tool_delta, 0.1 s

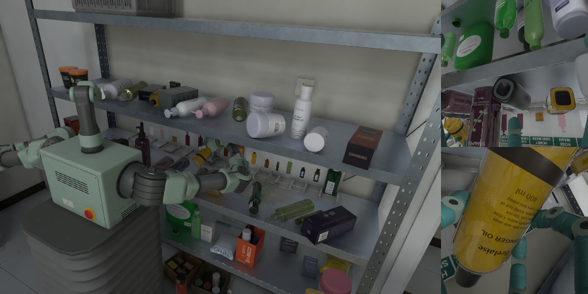R -51 656 1320, -53 57 63, -69 -72 8, 53, tips 0 -56 146, 18 15 143, -17 16 143. L -605 740 1219, 43 85 30, -85 27 46, 142, tips 0 82 147, 71 -41 147, -71 -41 147. Base. Camera 1766, 2 44 90, 100 -5 0

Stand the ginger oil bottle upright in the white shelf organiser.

R480479452505473477485t500543489i496474491m505473491 L500500500 B500500500
